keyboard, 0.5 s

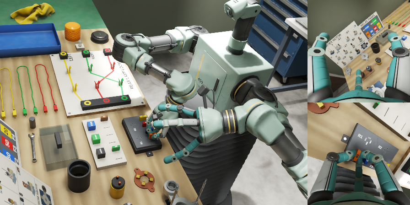R 141 911 879, -33 94 -11, -35 -1 94, 1, tips 0 -15 145, 4 3 146, -5 3 145. L 121 604 597, -94 35 1, -1 -6 100, 142, tips 0 82 147, 71 -41 147, -71 -41 147. Base. Camera 971, 10 65 75, 99 -16 0

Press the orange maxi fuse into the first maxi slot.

R> d1 f15 w1 z49
